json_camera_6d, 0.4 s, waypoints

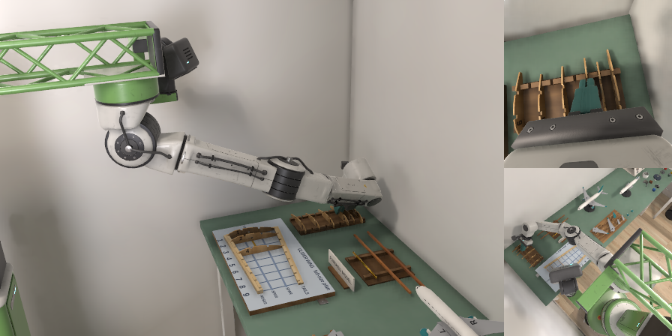R 285 134 1718, -13 53 84, 96 -16 25, 2. Base. Camera 841, -5 -92 -39
{"arm": {"position": [0.285, 0.134, 1.718], "rotation": [-0.265, -0.834, 0.485, 0.956, -0.160, 0.247], "gripper": 0.002}, "base": [0.000, 0.000, 0.000]}

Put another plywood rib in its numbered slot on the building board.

{"arm": {"position": [0.268, 0.058, 1.678], "rotation": [-0.187, -0.824, 0.535, 0.980, -0.123, 0.154], "gripper": 0.000}, "base": [0.000, 0.000, 0.000]}
